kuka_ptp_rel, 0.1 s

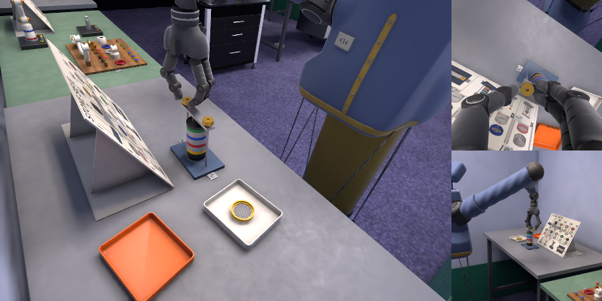R joints 126 31 -116 115 -71 25 54, 682 -119 1004, -1 0 -100, -45 89 0, 30, tips 0 -27 177, 15 25 178, -15 26 178. Torso joints 577. Base. Camera 968 431 1347, -47 -60 -65, -82 56 8

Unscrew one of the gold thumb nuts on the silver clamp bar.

PTP_REL {A1 -0.40, A2 -0.01, A3 0.56, A4 -0.05, A5 -0.67, A6 -0.19, A7 10.30}
GRIP(30.5)
